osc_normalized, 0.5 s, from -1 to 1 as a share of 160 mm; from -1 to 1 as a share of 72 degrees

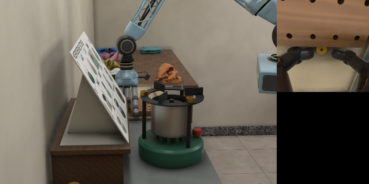R 710 82 823, -2 5 -100, -34 94 5, 35, tips 0 -31 158, 30 125 157, 0 28 160, -30 124 157. Base. Camera 241 1598 1369, 25 -92 -29, -96 -27 0

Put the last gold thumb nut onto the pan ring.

[0.003, -0.002, -0.056, 0.000, 0.000, 0.000, 0.74, 0.000, 0.039, -0.001, 0.000, 0.000, 0.000, 0.000, -0.065, 0.001, 0.000, 0.000, 0.000, 0.000, 0.000, 0.000]
